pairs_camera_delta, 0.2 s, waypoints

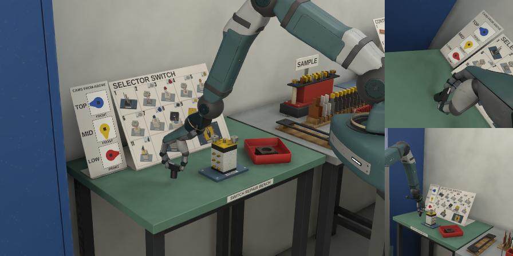R -53 113 1655, -1 94 35, -84 -20 51, 33, tips 15 22 124, 24 71 126, 6 70 125. Base. Camera 757, 0 -93 -36

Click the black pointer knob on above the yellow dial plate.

position x=+0 y=+8 z=+3 rotation rx=+0.0 ry=+0.0 rz=+0.0 grip=-15 thumb thumb_x=+1 thumb_y=+11 thumb_z=-2 index index_x=-1 index_y=-6 index_z=-1 middle middle_x=+0 middle_y=-5 middle_z=-1 | base forward=+0 left=+0 turn_left=+0.0
